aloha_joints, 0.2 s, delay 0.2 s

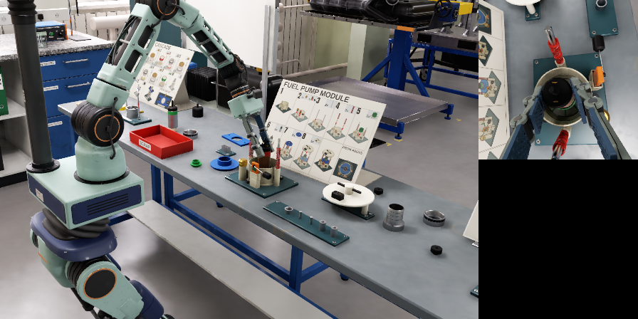R joints -1 28 2 105 -43 50 -68, 534 -118 115, 9 -50 -86, -98 -18 0, 39. Torso joints 348. Base. Camera -539 -1217 725, 61 69 -39, 76 -65 2
[-0.014, 0.495, 0.041, 1.839, -0.746, 0.880, -1.194, 0.28, 0.348, 0.000, 0.000, 0.000]

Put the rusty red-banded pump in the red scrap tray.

[0.009, 0.393, 0.070, 1.775, -0.676, 1.012, -1.319, 0.21, 0.348, 0.000, 0.000, 0.000]
